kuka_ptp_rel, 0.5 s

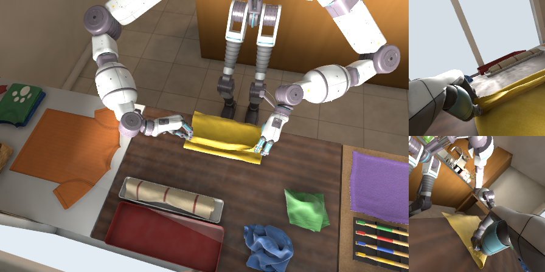R joints 92 51 -85 87 142 -68 -109, 650 -151 817, -3 46 -89, -45 78 43, 0, tips 20 53 153, 31 66 156, 6 61 155. L joints 41 52 -41 128 -1 -55 70, 645 165 815, 40 -20 -89, -91 -1 -41, 0, tips 21 -48 154, 31 -61 154, 6 -58 153. Torso joints 434. Base. Camera 1101 118 1812, -42 -17 -89, -26 96 -7

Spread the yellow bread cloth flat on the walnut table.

R: PTP_REL {A1 0.43, A2 -0.13, A3 0.36, A4 -0.23, A5 0.01, A6 -0.50, A7 0.55}
L: PTP_REL {A1 0.82, A2 0.10, A3 0.16, A4 0.20, A5 1.10, A6 -0.51, A7 -0.47}
